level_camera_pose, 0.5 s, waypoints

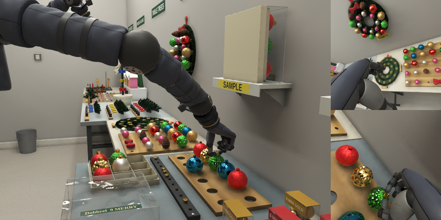R 178 328 930, 0 100 0, 79 0 61, 8, tips 17 30 106, 18 62 108, 7 44 68, -10 41 61, -22 40 55. L -292 -50 1285, 0 100 0, -73 0 -69, 96, tips 15 12 123, 21 -106 124, 4 -106 125, -13 -107 122, -28 -104 102. Base. Camera 377, 0 18 98, 100 0 0
R544582482500600500579500561008t500500500i500500500m500500500r500500500l500500500 L427487571500600500427500431096t500500500i500500500m500500500r500500500l500500500 B500500500

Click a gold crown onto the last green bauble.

R544579483500600500578500563008t500501500i500501500m500500505r500500504l500500502
